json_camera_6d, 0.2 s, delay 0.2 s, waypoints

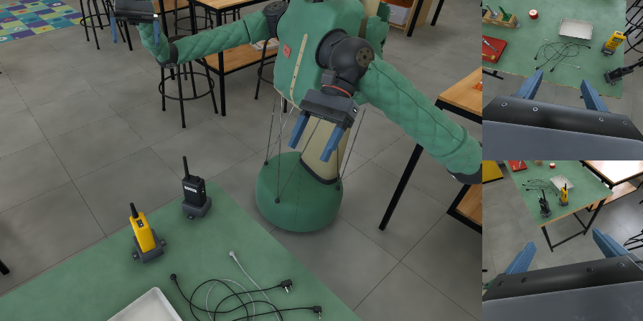R -317 -367 982, 13 97 -19, -93 6 -35, 110. L 145 -24 692, -42 90 6, -68 -36 65, 74. Camera 741, -1 -75 -67
{"right": {"position": [-0.317, -0.367, 0.982], "rotation": [0.331, -0.225, -0.917, -0.934, 0.060, -0.352], "gripper": 0.110}, "left": {"position": [0.145, -0.024, 0.692], "rotation": [-0.604, -0.234, -0.762, -0.676, -0.355, 0.645], "gripper": 0.074}}

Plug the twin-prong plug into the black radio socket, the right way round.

{"right": {"position": [-0.317, -0.367, 0.982], "rotation": [0.331, -0.226, -0.916, -0.934, 0.060, -0.352], "gripper": 0.110}, "left": {"position": [0.120, 0.039, 0.714], "rotation": [-0.438, -0.138, -0.889, -0.862, -0.216, 0.458], "gripper": 0.054}}
